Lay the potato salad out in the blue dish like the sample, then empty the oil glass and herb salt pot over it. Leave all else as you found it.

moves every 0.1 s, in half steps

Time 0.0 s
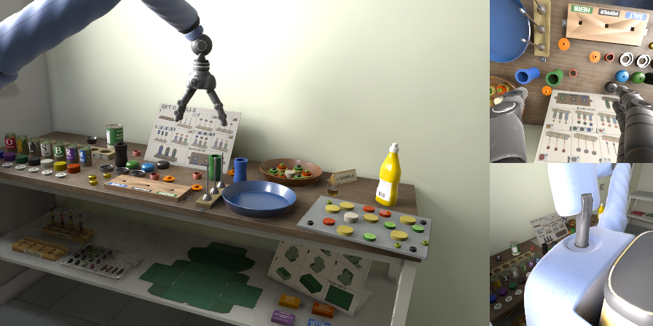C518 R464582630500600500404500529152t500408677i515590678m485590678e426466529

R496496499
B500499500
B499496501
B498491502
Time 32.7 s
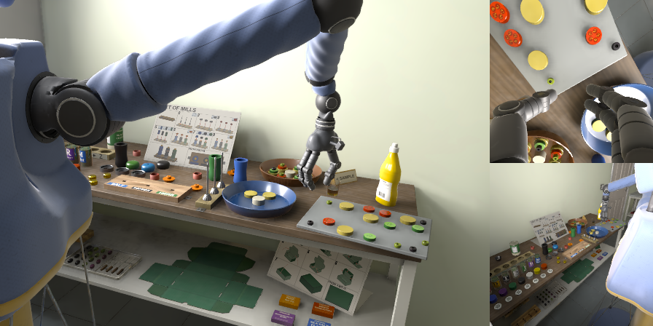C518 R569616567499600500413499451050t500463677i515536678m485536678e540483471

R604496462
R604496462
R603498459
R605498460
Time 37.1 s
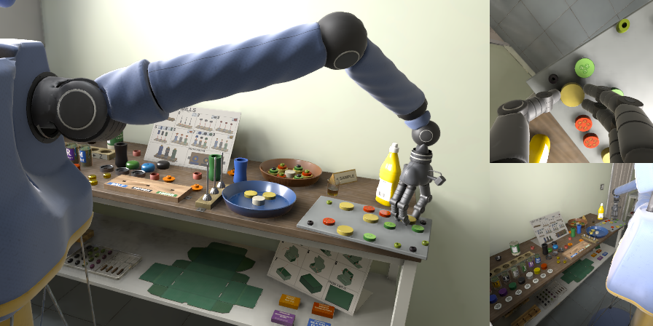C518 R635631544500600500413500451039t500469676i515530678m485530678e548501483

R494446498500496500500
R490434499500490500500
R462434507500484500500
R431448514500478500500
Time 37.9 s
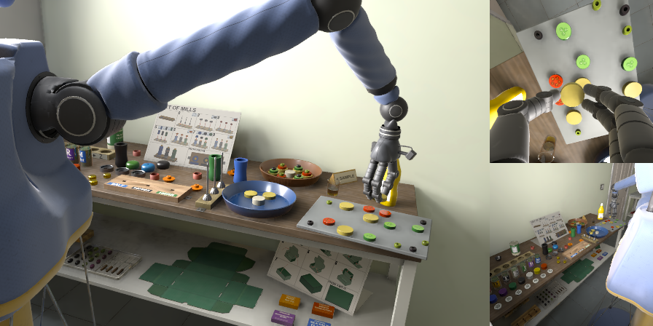C518 R609616550501600500427501432039t500469676i515530678m485530678e540482474

R392498522499480502500
R392496522499480502500
R390496522501480503500
R390496522501480503500
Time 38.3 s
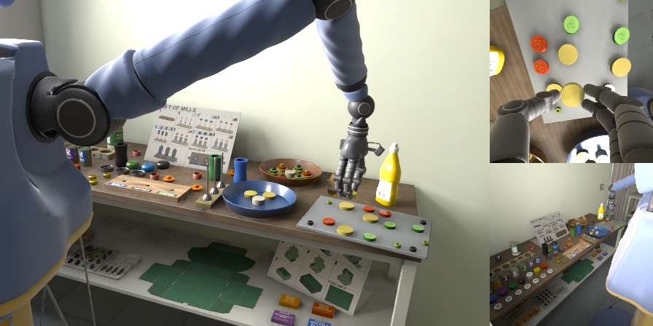C518 R586616555501600500438500422039t500469676i515530678m485530678e537476469

R392496522499480502500
R392496522499482502500e492488504
R392498522501482503500e494490505
R393496520501480503500
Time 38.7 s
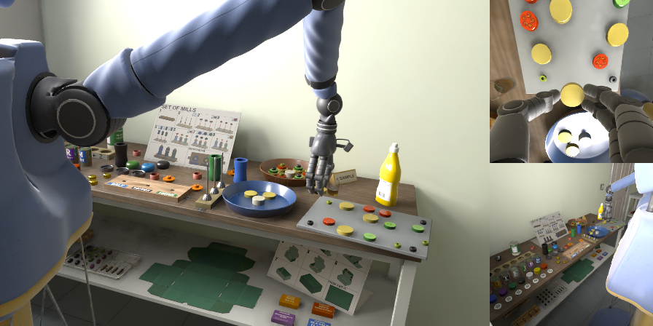C518 R564616560500600500449500414039t500469676i515530678m485530678e534472469

R393496520499480502500
R393498520499480502500
R392498522501480503500
R392496522502480501500
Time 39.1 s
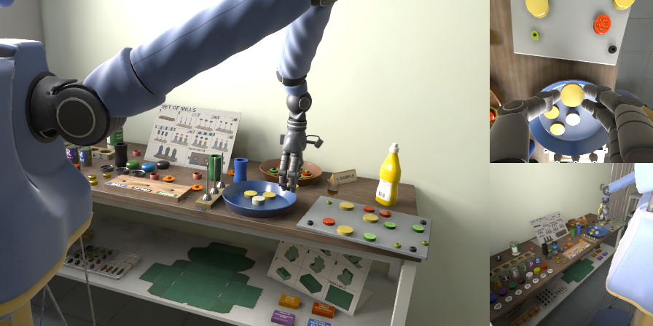C518 R542616565500600500462500407039t500469676i515530678m485530678e533470471

R390496522499482502500
R392496522499482502500
R392500522501480503500e501500538
R395504521501478503500
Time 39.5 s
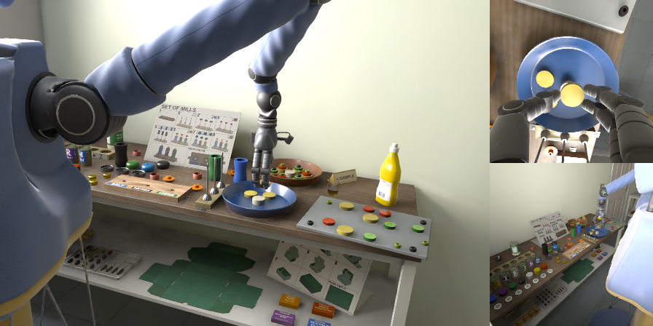C518 R519616570500600500476500403039t500469676i515530678m485530678e533469478

R400510518499480502500
R413520516499480502500
R439528512502484501500
R465532506501488503500
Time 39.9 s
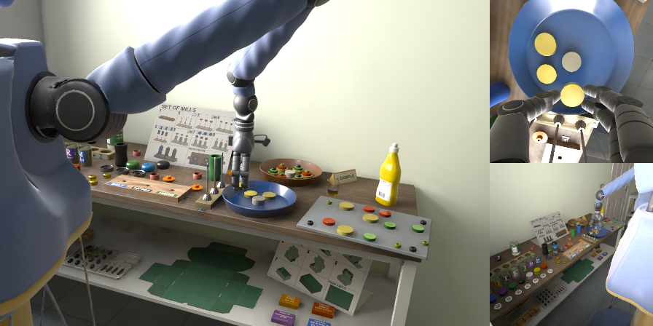C518 R503622573501600500489500401039t500469676i515530678m485530678e533470490

R485520501501492503500
R492508499
hold
hold
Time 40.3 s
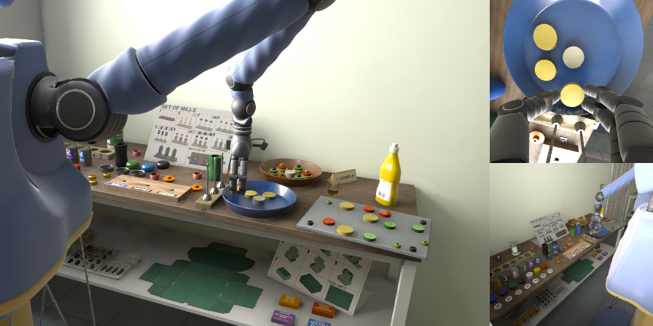C518 R502624573500600500492500400039t500469676i515530678m485530678e534472492

hold
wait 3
R501498498
hold
hold
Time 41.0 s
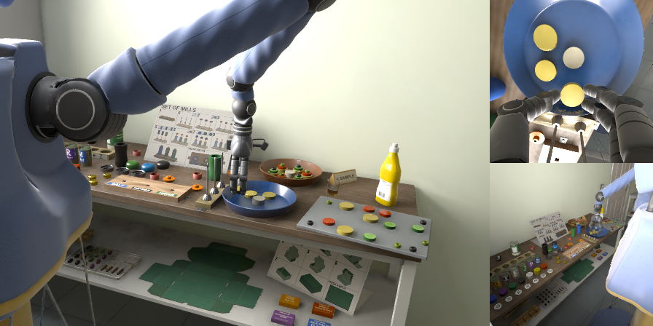C518 R502624573499600500492500400039t500469676i515530678m485530678e534472491

hold
R499512502
R501528503501500498500
R501536503
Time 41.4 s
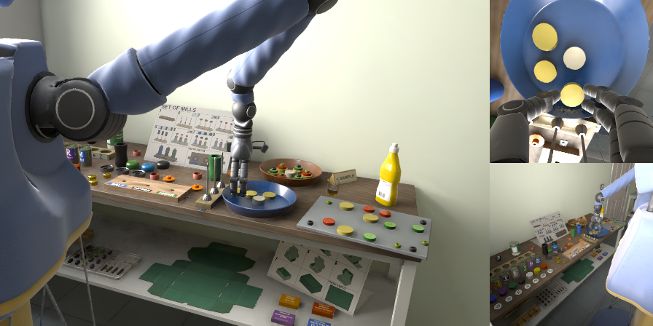C518 R503627574500600500492500400039t500469676i515530678m485530678e535474494

R499532502
R500522500
R499512497t500502500
R497504497t500501500i500499500m500499500
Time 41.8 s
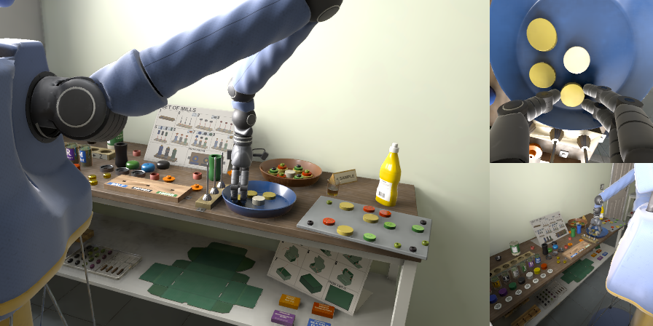C518 R503633574500600500492500400039t500469676i515530678m485530678e537478496

R496500499t500499500i500501500m500501500
R498498499t500498500i500502500m500502500
Rt500497500i500503500m500503500
hold
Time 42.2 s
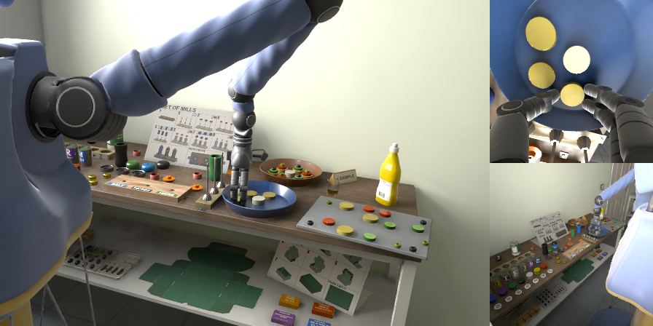C518 R503633574500600500492500400043t500467677i515532678m485532678e537478497

Rm500502500
hold
R498484499
R498468499
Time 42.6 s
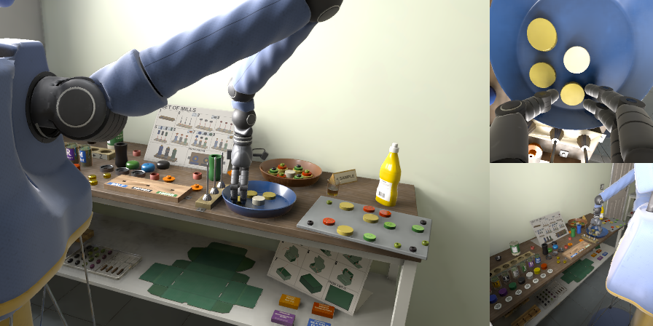C518 R503632575500600500492500400046t500465677i515534678m485534678e537477496

R497446497500504500500e483470480
R502432494500506500500t500497500i500502500m500502500e476456471
R525432481501508498500e473450454
R551444464500510500500e481464433
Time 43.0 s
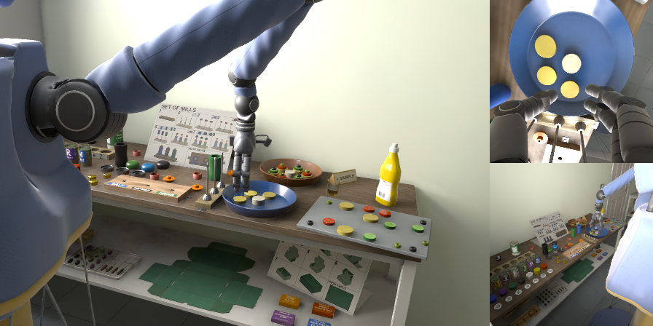C518 R507619572501600501487501401050t500463677i515535678m485535678e532468489

R575462448500512500500
R588480442498512499500
R591492437498510499500
R591496437498510499500e492496439
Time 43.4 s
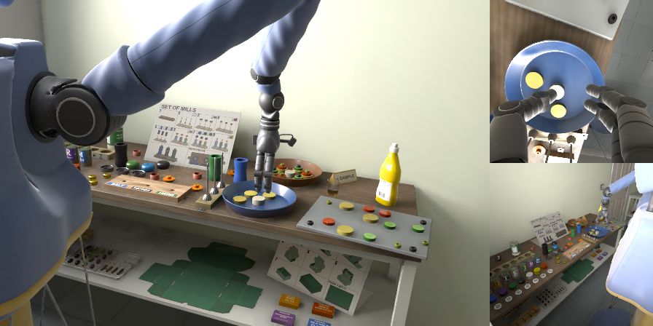C518 R525616560499600500479500402050t500463677i515535678m485535678e530466471

R590496436499510497500e488492446
R591496437499510497500e487492454
R591496437499510497500
R591498437499510497500
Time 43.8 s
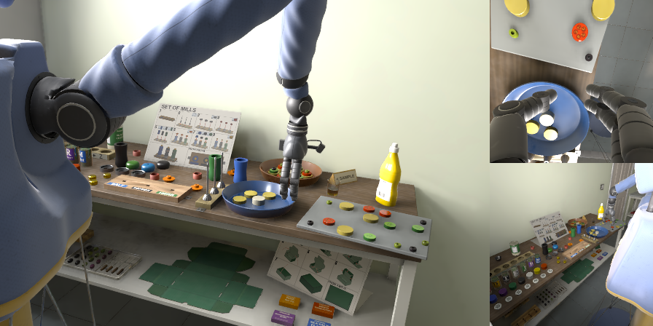C518 R545616546500600500472500404050t500463677i515535678m485535678e527463460

R591498437501510498500
R591496437501510498500
R591496437499510497500
R591500439498510499500
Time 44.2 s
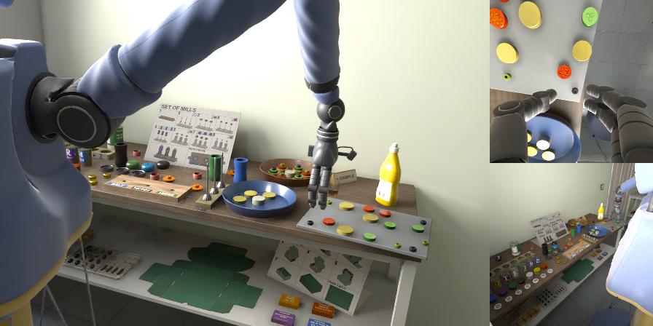C518 R565616533500600500465500406051t500463677i515535678m485535678e525463452

R585508443498510499500
R576516445501510498500
R555524459501508498500
R533528475499506497500
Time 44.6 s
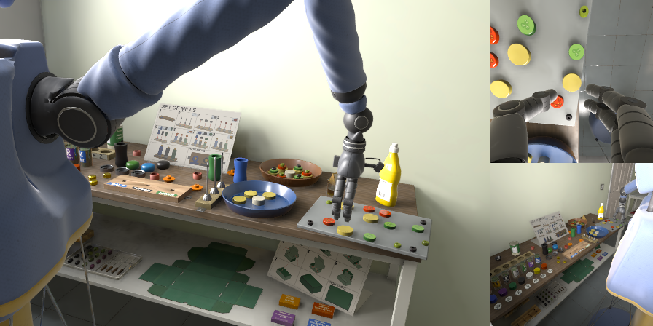C518 R579620523499600500459500409051t500463677i515535678m485535678e527466450

R514520490499504497500
R504508495
hold
hold
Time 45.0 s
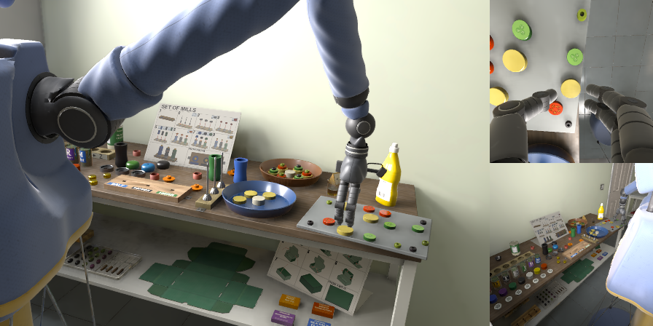C518 R581623522500600500458500409051t500463677i515535678m485535678e528467450

hold
R498498499
hold
hold
R500516500
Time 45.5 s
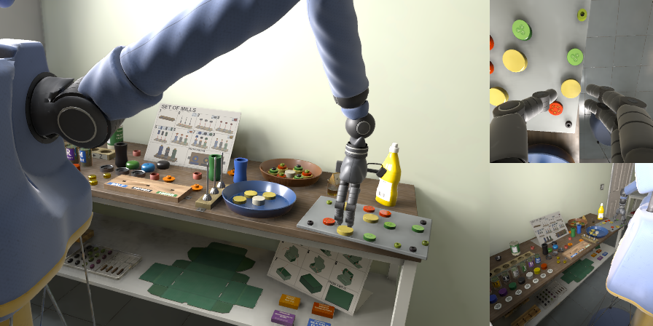C518 R581623522500600500458500409051t500463677i515535678m485535678e528467450

R499534502
R499542502
R501534503
R497520501
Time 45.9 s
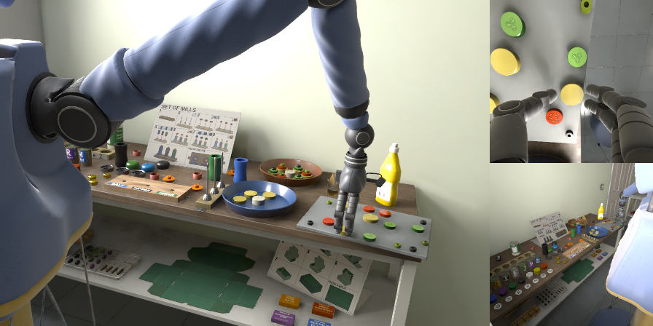C518 R581631523500600500458500409051t500463677i515535678m485535678e532473452

R496506499t500505500i500495500m500495500
R496500499m500494500
Rt500505500i500495500m500494500
Rt500505500i500495500m500494500
